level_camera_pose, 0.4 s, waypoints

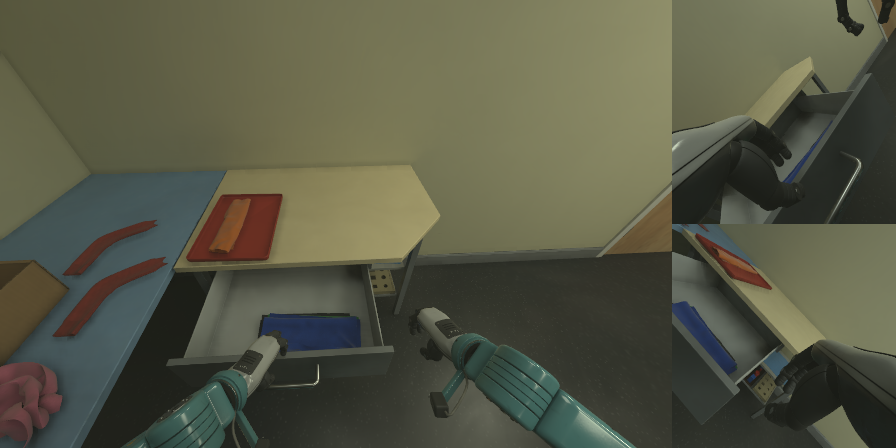R 178 526 228, -4 99 17, -21 -17 96, 26, tips 15 26 124, 21 67 125, 4 67 126. L -127 559 193, 7 97 22, -27 23 -93, 36, tips 15 -22 124, 21 -72 125, 4 -72 125. Base. Head 0 41. Camera 1388, 0 66 75, 100 0 0
R545632307496599517479483596026t500500500i500500500m500500500 L468640298507597522473523407036t500500500i500500500m500500500 B500500500 E500500

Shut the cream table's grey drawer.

R545631307496599517479483596026t500499500 L464645294520578560475563426036
